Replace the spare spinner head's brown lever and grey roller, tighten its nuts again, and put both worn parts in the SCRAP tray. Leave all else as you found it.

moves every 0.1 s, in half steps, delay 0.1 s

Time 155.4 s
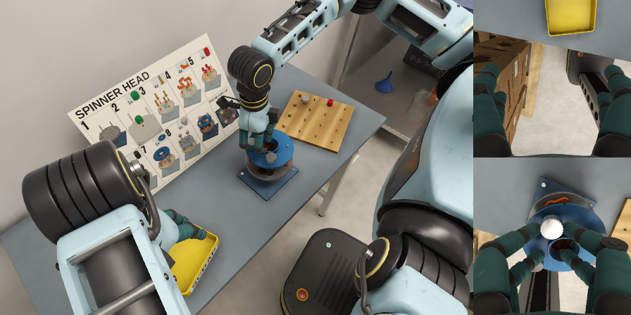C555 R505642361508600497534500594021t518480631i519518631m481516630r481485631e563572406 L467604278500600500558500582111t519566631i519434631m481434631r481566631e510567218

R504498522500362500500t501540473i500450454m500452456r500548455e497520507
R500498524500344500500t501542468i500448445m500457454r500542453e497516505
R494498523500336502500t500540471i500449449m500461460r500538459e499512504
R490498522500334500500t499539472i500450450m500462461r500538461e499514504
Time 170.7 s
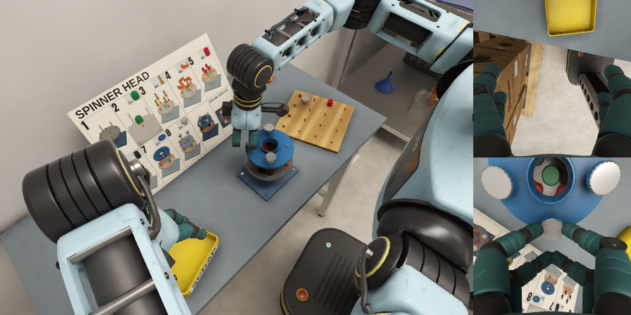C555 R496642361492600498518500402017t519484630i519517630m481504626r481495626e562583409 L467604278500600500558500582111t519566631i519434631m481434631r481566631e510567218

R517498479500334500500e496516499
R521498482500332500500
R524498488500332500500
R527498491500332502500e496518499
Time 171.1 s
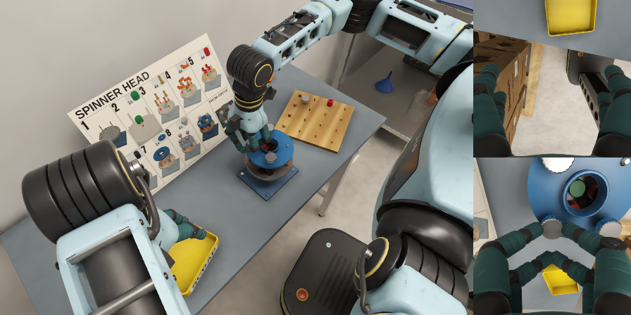C555 R499642358497600493588499452017t519484630i519517630m481504626r481495626e561586409 L467604278500600500558500582111t519566631i519434631m481434631r481566631e510567218

R528498497500342502500e498512500
R520498501500384502500
R514498502500432500500
hold
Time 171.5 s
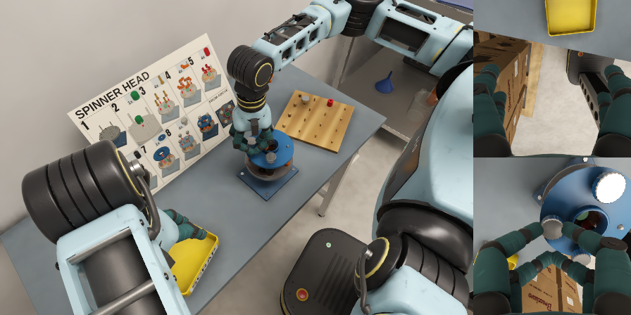C555 R502642358502600492598500520017t519484630i519517630m481504626r481495626e561587410 L467604278500600500558500582111t519566631i519434631m481434631r481566631e510567218

R504498501
hold
hold
Rt499527486i501459472m500472479r500528479
R502498502500510502500t500510496i500484493m500489494r500511494
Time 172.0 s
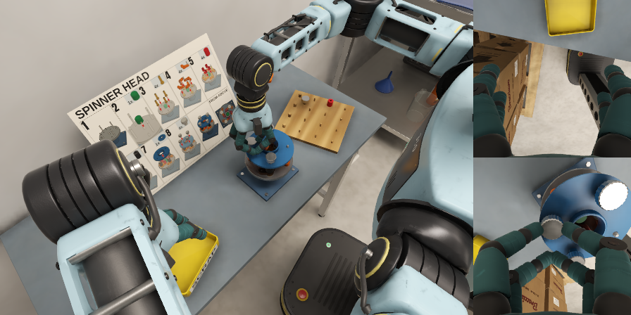C555 R502642358503600492597499524017t519484630i519517630m481504626r481495626e561588409 L467604278500600500558500582111t519566631i519434631m481434631r481566631e510567218

R497496505500552502500t500499500i500501500m500501500r500499500
R492494510500600502500t501497500i500503500m500503500r500497500
R488494514500638500500t500497500i500504500m500504500r500497500e507488507
R489494516500658500500m500502500r500498500e507482505
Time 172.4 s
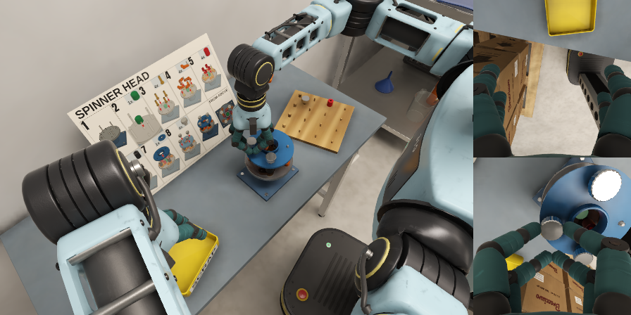C555 R501641358500600492600500495022t519481630i519519631m481507627r481492627e562587410 L467604278500600500558500582111t519566631i519434631m481434631r481566631e510567218

R491496516500664500500i500501500e507478503
R492498514500666500500i500501500m500508502r500492502e504478499
R494498513500666500500t500499500m500511503r500490503e501478496
R496498513500668500500t500499501m500511504r500489504e499476492
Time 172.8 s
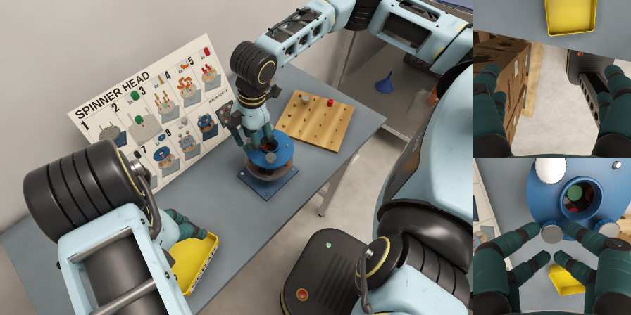C555 R499641361493600496551500414026t519479630i519521631m481513628r481487628e563583411 L467604278500600500558500582111t519566631i519434631m481434631r481566631e510567218

R500498514500668500500t500498501m500508503r500492503
R502498514500668500500m500505502r500495502
R507500515500666500500i500501500r500497501e496482489
R508498513500666502500m500502500e496478487
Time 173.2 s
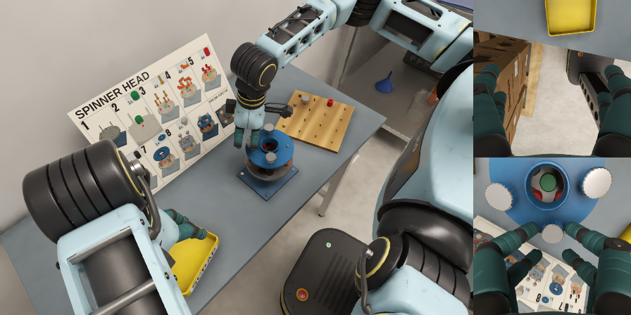C555 R499641363493600503465500406028t519478631i519522631m481521631r481479631e562581409 L467604278500600500558500582111t519566631i519434631m481434631r481566631e510567218

R512498510500666502500
R516498507500668502500m500501500r500499500
R517500505500668500500e494486487
R517500503500668500500e494488487
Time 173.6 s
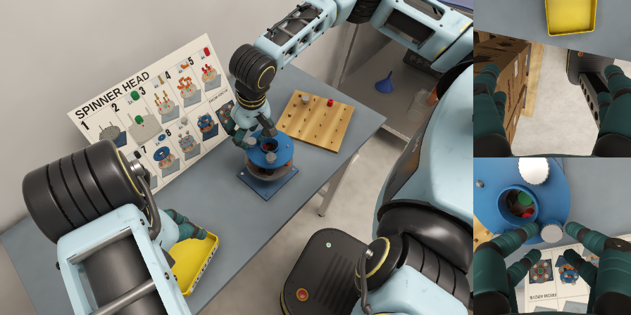C555 R500641365498600508405500469029t519478631i519522631m481522631r481478631e562578407 L467604278500600500558500582111t519566631i519434631m481434631r481566631e510567218

R516498501500666500500e494488487
R516498497500666500500e496486489
R515498495500666500500e498486490
R515500491500668500500e499488492
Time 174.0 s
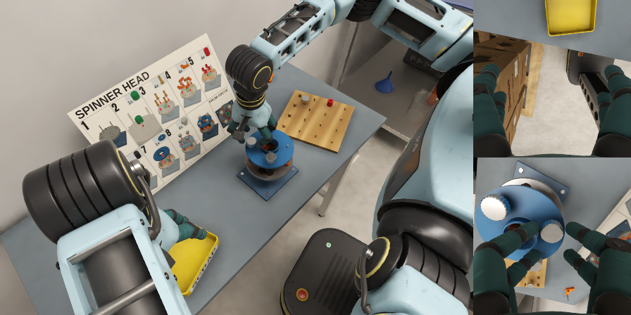C555 R503641364505600507416500554029t519478631i519522631m481522631r481478631e561575406 L467604278500600500558500582111t519566631i519434631m481434631r481566631e510567218

R517500491500668500500e504486497
R518502487500668500500e506486501
R518504485500666500500e508482501
R513504482500658500500e506482499
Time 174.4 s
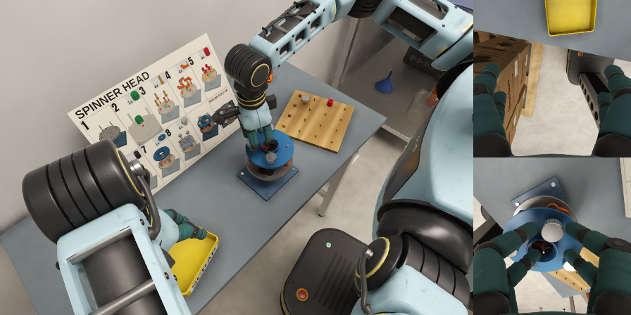C555 R505641362508600501490500600029t519478631i519522631m481522631r481478631e562573406 L467604278500600500558500582111t519566631i519434631m481434631r481566631e510567218

R508502486500618500500
hold
hold
hold
